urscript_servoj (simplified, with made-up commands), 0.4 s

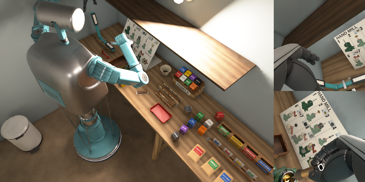R joints 44 22 -43 123 21 -107 42, 448 -111 1055, 0 -7 -100, 99 17 -1, 9, tips 16 32 124, 24 55 125, 6 56 125. L joints 95 52 -57 108 71 -99 48, 494 263 1275, 0 0 -100, -100 0 0, 96, tips 15 12 123, 21 -106 124, 4 -106 125. Torso joints 399. Base. Camera -426 -781 2069, 49 34 -81, 56 -83 -1
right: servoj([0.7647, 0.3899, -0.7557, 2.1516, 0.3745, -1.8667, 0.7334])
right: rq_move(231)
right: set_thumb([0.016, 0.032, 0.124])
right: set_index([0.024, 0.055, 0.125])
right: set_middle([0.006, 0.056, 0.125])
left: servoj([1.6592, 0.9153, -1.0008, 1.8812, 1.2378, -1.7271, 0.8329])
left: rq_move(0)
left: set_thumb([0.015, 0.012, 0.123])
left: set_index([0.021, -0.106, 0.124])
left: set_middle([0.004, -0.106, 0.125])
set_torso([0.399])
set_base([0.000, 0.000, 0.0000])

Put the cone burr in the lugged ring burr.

right: servoj([0.7531, 0.3947, -0.7572, 2.1476, 0.3731, -1.8496, 0.7302])
right: rq_move(255)
right: set_thumb([0.018, 0.049, 0.119])
right: set_index([0.022, 0.047, 0.122])
right: set_middle([0.006, 0.046, 0.119])
